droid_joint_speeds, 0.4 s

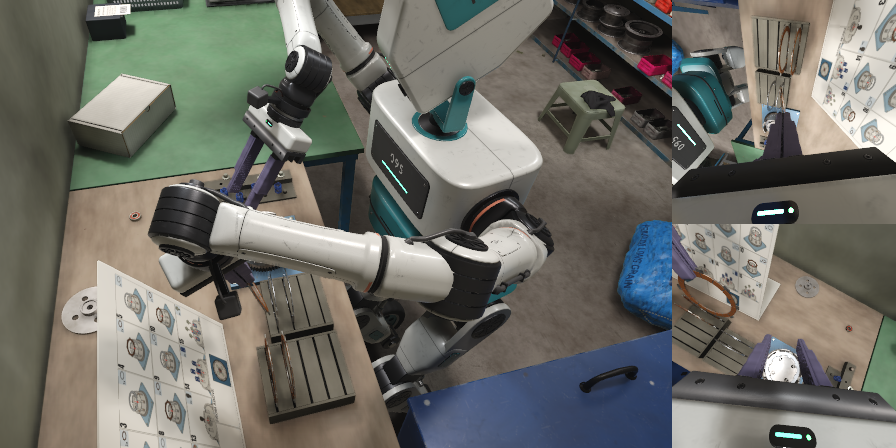R joints 146 29 -109 118 -74 69 -108, 433 -62 220, 54 9 -84, 22 -98 3, 47. L joints 127 22 -115 56 -33 104 -48, 489 132 246, -24 -32 -92, 96 8 -28, 1. Torso joints 277. Base. Camera 565 572 855, -31 -59 -74, -91 41 5

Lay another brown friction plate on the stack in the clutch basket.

[0.05, -0.10, -0.13, 0.31, -0.78, -0.37, 0.30, 0.63, -0.38, -0.27, 0.12, -0.64, 0.34, 0.03, 0.31, 1.00, -0.002, 0.000, 0.000, 0.000]
